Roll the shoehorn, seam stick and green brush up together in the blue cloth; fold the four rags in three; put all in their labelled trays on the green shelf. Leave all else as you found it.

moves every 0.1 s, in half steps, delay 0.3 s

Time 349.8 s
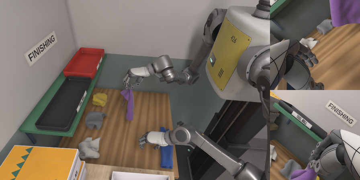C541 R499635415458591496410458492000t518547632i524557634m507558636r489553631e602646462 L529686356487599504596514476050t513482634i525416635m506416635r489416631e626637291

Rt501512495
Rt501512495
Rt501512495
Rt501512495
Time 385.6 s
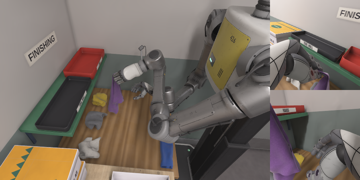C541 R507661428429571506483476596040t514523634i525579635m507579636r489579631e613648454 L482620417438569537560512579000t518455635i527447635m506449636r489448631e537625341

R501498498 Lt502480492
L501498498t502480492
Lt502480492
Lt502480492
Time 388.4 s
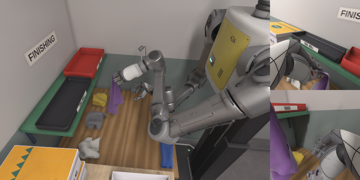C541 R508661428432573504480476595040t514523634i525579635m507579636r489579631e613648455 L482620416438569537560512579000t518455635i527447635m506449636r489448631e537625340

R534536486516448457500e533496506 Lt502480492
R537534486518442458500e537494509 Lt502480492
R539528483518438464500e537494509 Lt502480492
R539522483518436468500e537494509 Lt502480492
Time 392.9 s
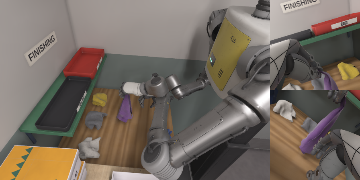C541 R529677420491600501401491508040t514523634i525579635m507579636r489579631e634644459 L493646410470587538594533499000t518454635i527447636m506449636r489448631e528614305

L481544457491508498500t502481493e501482463
L481542457491508498500t502481493e499480466
L479540458491508498500t502481492e499480469
L478538457491508495500t502481492
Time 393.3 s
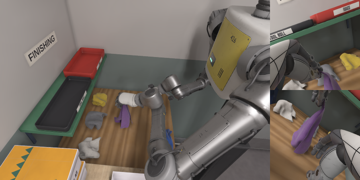C541 R529678420491600501401491508040t514523634i525579635m507579636r489579631e635644459 L489656401475590535595530490000t518454635i527447636m506449636r489448631e530611294

L476538456491508495500t502481493
L473536456491508498500t502481493
L475534457491506498500t502481493
L485520473496504499500t502481493e497486488
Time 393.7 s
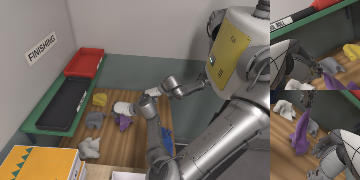C541 R529677420491600501401491508040t514523634i525579635m507579636r489579631e634644459 L484665392479593530595527483000t518454635i527447635m506449636r489448631e530607287

L496506489498502499500t502481493
Lt502481492
Lt502481492
Lt502481492
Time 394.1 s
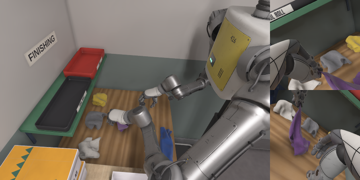C541 R529677420491600501401491508040t514523634i525579635m507579636r489579631e634644459 L480671385481594527594525478000t518454635i527446636m506449636r489448631e531605283

L502498501t502481493
L500498503t502481493
Lt502481493
Lt502481493
Lt502481493
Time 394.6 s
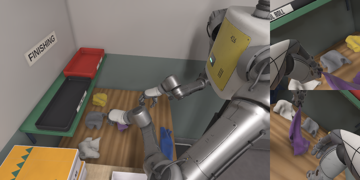C541 R529677420491600501401491508040t514523634i525579635m507579636r489579631e634644459 L480671385481594527594525478000t518454635i527447636m506449636r489448631e530604283

Lt502481492
Lt502481492
R488510496500502500500t500503500i500497500m500497500r500497500 Lt502481493
R460530486500504500500t500504500i500498500m500498500e445512508 Lt502481493
R439546480500508500500t500501500i500499500r500499500e416514516 L502500501t502481493
R435552479500510500500t500502500i500499500m500499500r500499500e412512515 Lt502481492
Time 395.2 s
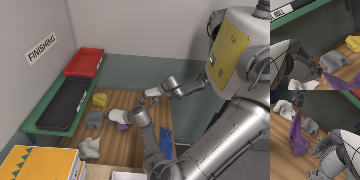C541 R529678420492600501401491508040t514523634i525579635m507579636r489579631e634644459 L480671385481594527594525478000t518454635i527447636m506449636r489448631e530604283

R444550481499510502500t500501500e424508506 Lt502481492
R454548484499510502500t500501500e433504508 Lt502481493
R464546487499510502500e441502504 Lt502481493
R473544489500508500500t500499500e449500503 Lt502481493
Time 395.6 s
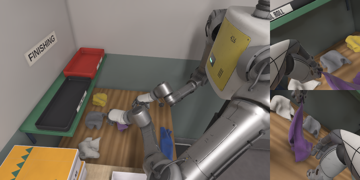C541 R516688415492600501401492514034t514526634i525576635m507576636r489577631e621646460 L480672385482594527594525478000t518454635i527447636m506449636r489448631e530604283

R481544492500506500500e459498503 Lt502481493
R488544496e474498500 Lt502481492
R494544498e487500494 L502498501t502481492
R500538497e492502494 Lt502481493
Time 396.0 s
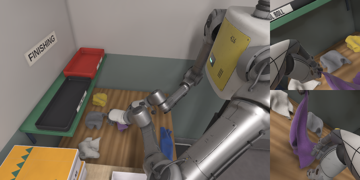C541 R509698413492600502402492520034t514526634i525576635m507576635r489576631e609647461 L480671385481594527594525478000t518454635i527446636m506449636r489448631e530604283

R501532498e494500495 Lt502481493
R500526500e494500495 Lt502481493
R502520501e495500496 Lt502481492
R502516501e497500498 Lt502481492
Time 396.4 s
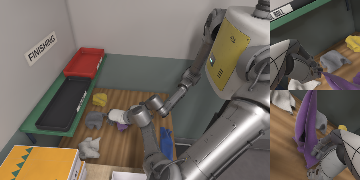C541 R507707412492600502403492521034t514525634i525576635m507576635r489576631e605647460 L480671385481594527594525478000t518454635i527447636m506449636r489448631e530604283

R502512501e497500498 Lt502481493
R502510501e496500499 Lt502481493
Lt502481493
Rt500501500i500499500m500498500r500499500 Lt502481493
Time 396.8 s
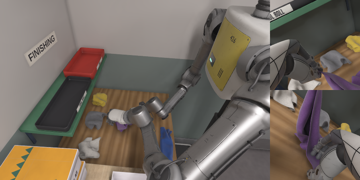C541 R507711412492600502403492521034t514525634i525576635m507576635r489576631e604647460 L480671385481594527594525478000t518454635i527447636m506449636r489448631e530604283

R502506501t501504500i500496500m500496500r500496500 Lt502481493
Ri500498500m500499500r500495500 Lt502481492
Rt501511498i499495499m500498499r500495500 Lt502481492
Rt502517496i499492498m500496498r500496500 Lt502481492
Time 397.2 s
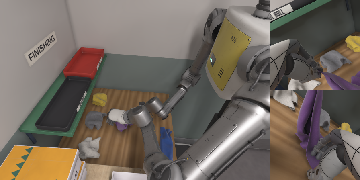C541 R507711412492600502403492521033t515526634i525575635m507575635r489575631e604647460 L480671385481594527594525478000t518454635i527446636m506449636r489448631e530604283

Rt501518496i499492498 Lt502481493
Rt500511497i500494499m500496499r500498500 Lt502481493
Rt499500500i500499500m500498500r500498500 Lt502481493
Rt498495502i500502501m500499501r500497500 Lt502481493
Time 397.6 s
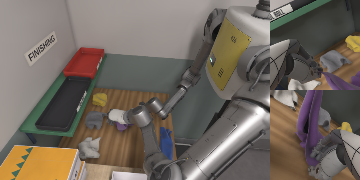C541 R507712412492600502403492521015t517538632i524567634m507571634r489569631e604647459 L480671385481594527594525478000t518454635i527447636m506449636r489448631e530604283

Rt498493502r500497500 Lt502481493
Rt499496502 Lt502481492
Rt499503500i500497500m500497500r500498500 Lt502481492
Rt500509498i500494499m500496499 Lt502481492
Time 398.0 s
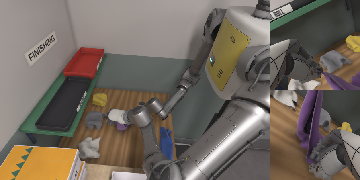C541 R507712412492600502403492521009t517542631i524565634m507568634r489567631e604647459 L480671385481594527594525478000t518454635i527446636m506449636r489448631e530604283

Rt500508498m500496499 Lt502481493
Rt499502500m500498500r500498500 Lt502481493
Rt499497501i500500501r500497500 Lt502481493
Rt498495502i500501501 Lt502481493
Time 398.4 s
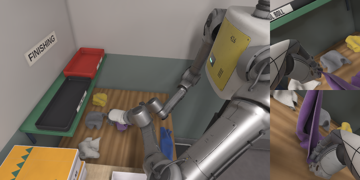C541 R507712412492600502403492521003t518545631i524562634m507565634r489564631e604647459 L480671385481594527594525478000t518454635i527447635m506449636r489448631e530604283

Rr500498500 Lt502481493
Rt499496501 Lt502481492
Rt499496501i501501500r500499500 Lt502481492
Rt499495502m500500501 Lt502481493
R502492501i500501501 Lt502481493
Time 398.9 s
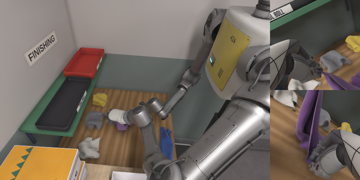C541 R507712412492600502403492521005t517542632i524563635m507564634r489560631e604647459 L480671385481594527594525478000t518454635i527447636m506449636r489448631e530604283

R502484501i500501501 Lt502481493
R502482501r500499500 Lt502481492
R503482500500502500500t500498500i500501500m500501500r500506500 Lt502481492
R503484500500510503500t499494500i500505500m500505500r500510500 Lt502481493
R501486498503520505500t499492500i500508500m500508500r500510500 L502496501t502481493
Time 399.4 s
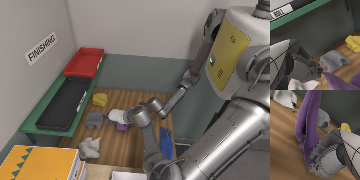C541 R507710412492600502403492521010t517538634i525564635m507564635r489560631e604647460 L480671385481594527594525478000t518454635i527446636m506449636r489448631e530604283

R502488497503526505500t498490500i500510500m500510500r500511500 L504494501t502481493
R502486497502526507500t499492500i500508500m500508500r500509500 L504492501t502481493
R501488496504526508500 L503490502t502481492
R501490496505526507500r500502500 L503488502t502481492
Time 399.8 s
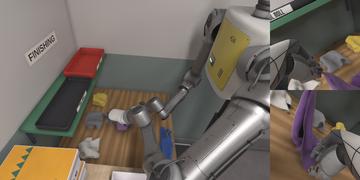C541 R507707412490599504405489530023t515531634i525570635m507570635r489570631e606647457 L480671385481594527594525478000t518454635i527446636m506449636r489448631e530604283

R501490496503526505500e489500463 L505486504t502481493
R501492496503526505500 L505484504t502481493
R499494494505526507500 L506482505t502481493
R499496494503524505500 L505482504t502481492
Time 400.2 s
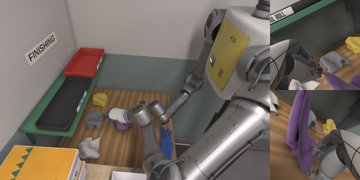C541 R507705411486599508413484547035t514525634i525577635m507576635r489577631e607648448 L480669385481594527594525478000t518454635i527447636m506449636r489448631e530603283

R501496496502516504500 L503488502t502481492
Lt502481493
Lt502481493
R502498501 Lt502481493
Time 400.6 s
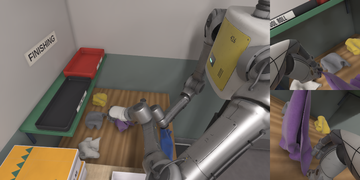C541 R507704410484598512424480561035t514525634i525577635m507577635r489577631e605647440 L481666386481594527594525478000t518454635i527447636m506449636r489448631e529602282

Lt502481493
Lt502481492
Lt502481492
R500498503 Lt502481493
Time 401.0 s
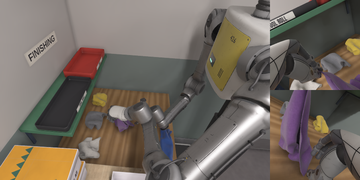C541 R507704410484598513425479562035t514525634i525577635m507577635r489577631e605647439 L481666386481594527594525478000t518454635i527446636m506449636r489448631e529602282

Lt502481493
Lt502481493
Lt502481492
Lt502481492
R501500496500502500500 Lt502481493
R498500486498510499500e480498484 Lt502481493
R497502478498514499500e470496476 Lt502481493
R497504478497516498500e469494475 Lt502481492
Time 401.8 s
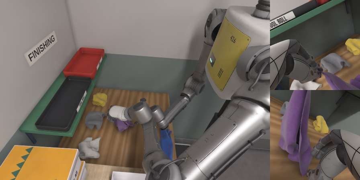C541 R506704410484598513424479562035t514525634i525577635m507577635r489577631e604647439 L481666386481594527594525478000t518454635i527447636m506449636r489448631e529602282

R496504482497516498500e469494475 Lt502481492
R497504488497516498500e471494479 Lt502481493
R499506494498512499500e473496489 Lt502481493
R500510500 Lt502481493
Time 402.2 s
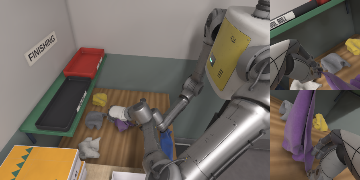C541 R506705406486598513430481569035t514525634i525577635m507577635r489577631e600647435 L481666386481594527594525478000t518454635i527446636m506449636r489448631e529602282

R500514503e479498507 Lt502481493
R500518503e479498511 Lt502481492
R501518506e480498512 Lt502481492
R501514506e483500512 Lt502481493
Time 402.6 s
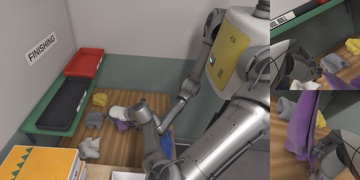C541 R505706404488598513436482575035t514525634i525577635m507577635r489577631e596646432 L481666386481594527594525478000t518454635i527446636m506449636r489448631e529602282

R502508504e485500509 Lt502481493
Re490500503 Lt502481493
Lt502481492
Lt502481492
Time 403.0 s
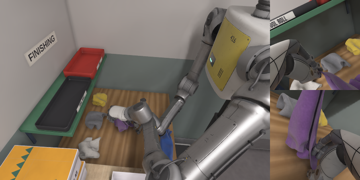C541 R505710405488598513436482575035t514525634i525577635m507577635r489577631e592646435 L481666386481594527594525478000t518454635i527447636m506449636r489448631e529602282

Rt500503500i500497500m500497500r500497500 Lt502481493
R502500501500502500500t501505500i500495500m500495500r500495500 Lt502481493
Ri500495500m500495500r500495500 Lt502481493
R502498501500500500500t501504500i500495500m500495500r500495500 Lt502481492
Rt500502500i500498500m500499500r500495500 Lt502481492
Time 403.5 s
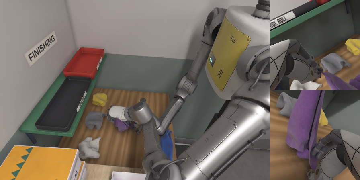C541 R505711405488598513436482575032t515527634i525575635m507575635r489576631e592646436 L481666386481594527594525478000t518454635i527447636m506449636r489448631e529602282

Rt501508498i500495499m500498499r500494500 Lt502481493
Rt501515496i499492498m500496499r500495500 Lt502481493
Rt501515495i499491497m500495498 Lt502481493
Rt500510497m500496499r500498500 Lt502481492
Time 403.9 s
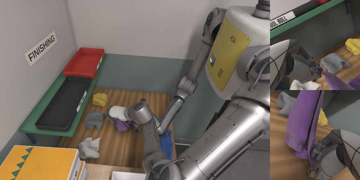C541 R505711405489598513436482575022t515531634i525570635m507570635r489569631e592646435 L481666386481594527594525478000t518454635i527447636m506449636r489448631e529602282

Rt499502500i500498500r500498500 Lt502481492
Rt498498502i500500501m500500501 Lt502481493
Rt498496502i500501501r500498500 Lt502481493
Rt499496502m500500501r500498500 Lt502481493
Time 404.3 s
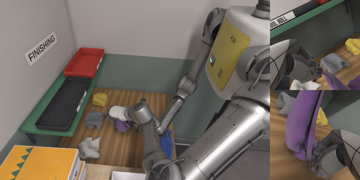C541 R505711405489598513436482575002t518545631i524562634m507565634r489564631e592646435 L481666386481594527594525478000t518454635i527447636m506449636r489448631e529602282

Rt499496501r500497500 Lt502481492
Rt499497501i501501501 Lt502481492
Rm500499500 Lt502481493
Rt499498500 Lt502481493
Rt499499500r500499500 Lt502481493
R502500501 Lt502481492
R500502500t500499501e488500506 Lt502481492
Rt500503500i500498500m500499500e484498508 Lt502481493
R499500502t501509498i499495499m500498500 Lt502481493
Rt501515495i499492497m500495499 Lt502481493
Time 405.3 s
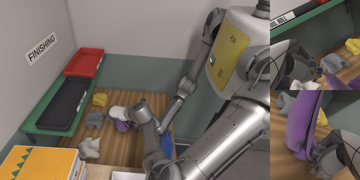C541 R505711405489598513436482575010t517538633i525564635m507564635r489560631e592646435 L481666386481594527594525478000t518454635i527446636m506449636r489448631e529602282

Rt501513495i499492497m500495498r500499500 Lt502481492
Rt500510497r500498500 Lt502481492
Rt500510497 Lt502481493
Rt500510497 Lt502481493
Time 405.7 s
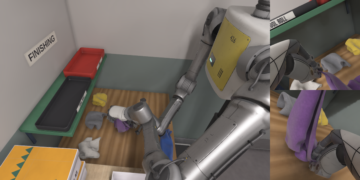C541 R504711405489598513436482575002t517543633i524560635m507563635r489559631e590645436 L481666386481594527594525478000t518454635i527446636m506449636r489448631e529602282

Rt500510496i498492497m500497499 Lt502481493
Rt500510496r500499500 Lt502481492
Rt500510496 Lt502481492
Rt500510496 Lt502481493
Rt500510496 Lt502481493
R503492505500496500500t500510496 Lt502481493
R504480508500488500500t500510496 Lt502481492
R505470509500484500500t500510496 Lt502481492
R504468508500482500500t500510496 Lt502481493
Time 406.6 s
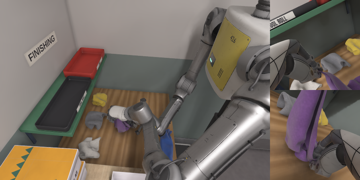C541 R504711405489598513436482575000t518545632i524561635m507561634r489556631e590645436 L481666386481594527594525478000t518454635i527446636m506449636r489448631e529602282

R503470510500482500500t500510496 Lt502481493
R503470510500482500500t500510496 Lt502481493
R505470509500482500500t500510496 Lt502481492
R505470509500482500500t500510496 Lt502481492
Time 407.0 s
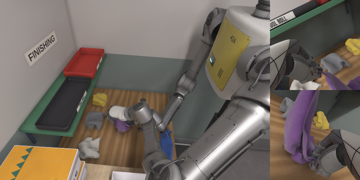C541 R505706406488598512429482568000t518545632i524561635m507561634r489556631e592646442 L481666386481594527594525478000t518454635i527447636m506449635r489448631e529602282

R504478508499488502500t500510496 Lt502481493
R502488504499494502500t500510496 Lt502481493
Rt500510496 Lt502481493
Rt500510496 Lt502481492
